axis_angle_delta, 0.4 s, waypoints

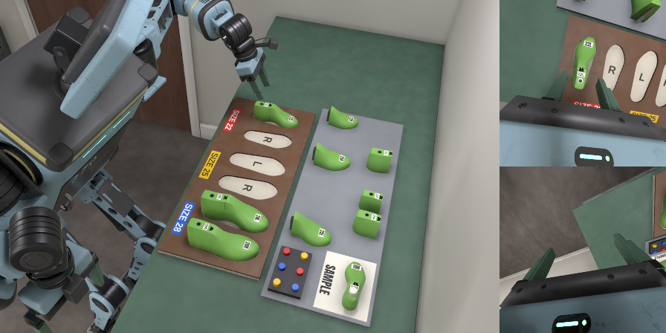R 401 -372 298, 0 0 -100, 0 100 0, 110. L 331 490 124, 40 8 -91, 19 -98 -1, 53. Base. Camera 851 -580 1099, -31 59 -74, 88 47 0

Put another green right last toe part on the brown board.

right position: 0.0 0.0 0.0
left position: 0.0 0.0 0.0; rotation: -0.63 -0.29 -0.72 0.6
base: 0.0 0.6 3.2
